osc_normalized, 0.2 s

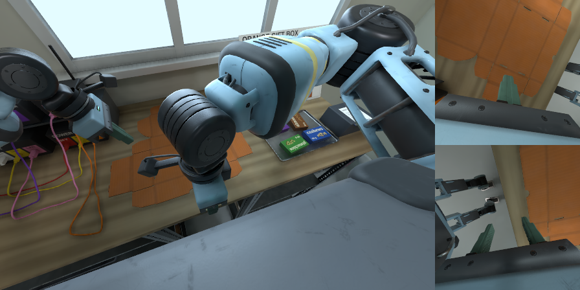R 297 -36 116, -5 0 -100, 100 0 -5, 60. L 513 139 131, 3 -31 -95, -98 -21 4, 0. Base. Head -18 53. Camera 186 -23 448, 57 -19 -80, -31 -95 0

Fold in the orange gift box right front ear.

[0.000, 0.000, 0.000, 0.000, 0.000, 0.000, -0.08, 0.026, -0.165, -0.090, -0.045, -0.048, -0.252, 0.99, 0.000, 0.000, 0.000, 0.000, 0.000]
